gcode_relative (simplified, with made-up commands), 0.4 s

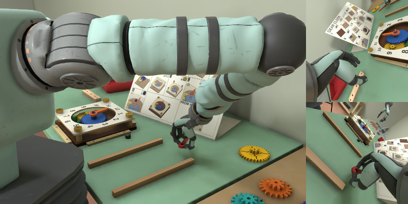R 394 -289 36, -1 -1 -100, 45 89 -1, 9, tips 14 24 90, 15 53 92, 6 38 54. L 589 250 153, 0 -1 -100, -53 85 -1, 40, tips 13 -13 104, 20 -66 105, 5 -65 105. Base. Camera -313 -547 461, 84 42 -36, 44 -90 -2

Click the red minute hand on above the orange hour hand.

T1 G91 G1 X19.9 Y95.4 Z13.2 A0.3 B0.0 C-9.4 S0.0
T2 G91 G1 X0.3 Y0.3 Z-0.2 A0.0 B0.0 C0.0 S39.9
